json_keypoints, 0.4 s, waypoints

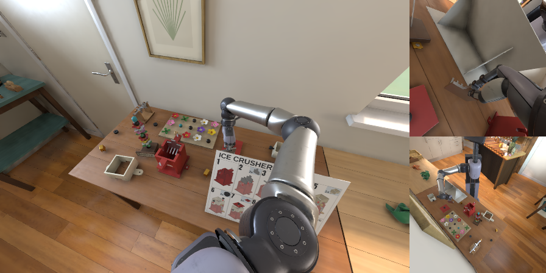R 373 -372 127, 0 0 -100, -84 54 0, 1, tips 12 29 105, 20 41 105, 6 44 105, -8 35 47. Base. Head -35 50. Camera 114 -47 686, 53 -37 -77, -57 -82 0
{"arm": {"points": [373.0, -371.9, 247.1, 382.2, -377.7, 127.1, 364.7, -366.4, 127.1], "thumb": [11.8, 29.5, 104.6], "index": [19.7, 41.4, 105.2], "middle": [6.5, 44.4, 104.8], "ring": [-8.3, 35.5, 47.1]}, "base": [0.0, 0.0, 0.000], "head": [-0.610, 0.871]}

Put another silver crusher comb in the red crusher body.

{"arm": {"points": [384.6, -345.1, 373.2, 390.2, -354.9, 253.3, 378.3, -338.8, 253.1], "thumb": [16.3, 47.4, 97.7], "index": [18.2, 36.3, 103.2], "middle": [5.0, 36.9, 100.9], "ring": [-8.3, 35.6, 46.8]}, "base": [0.0, -0.1, 0.000]}
